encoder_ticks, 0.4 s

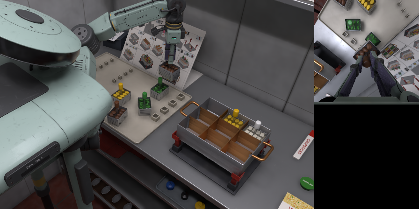R joints -50 114 72 85 -113 -109 3, 731 28 234, 1 1 -100, 71 70 1, 18. Torso joints 618. Base. Camera -165 -602 945, 59 45 -66, 64 -77 4
1474,3344,2866,3016,764,812,2086,18,618,0,0,2048

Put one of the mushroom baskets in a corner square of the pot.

1599,3401,2859,3045,690,824,1910,10,617,0,0,2048
